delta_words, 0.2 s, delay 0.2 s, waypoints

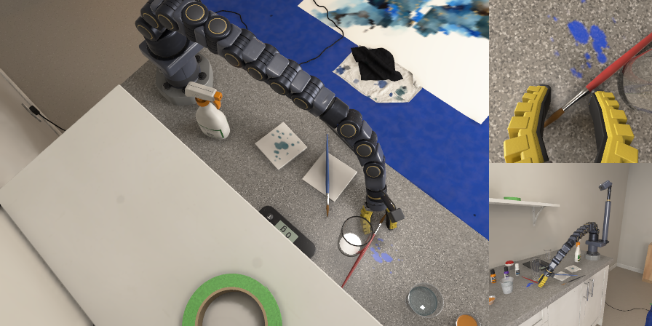R 191 1029 240, 12 81 -58, -98 0 -20, 37. Camera 1046, -12 92 37, 99 13 0

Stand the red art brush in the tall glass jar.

R left 1 down 6 tipaway 0 close 9
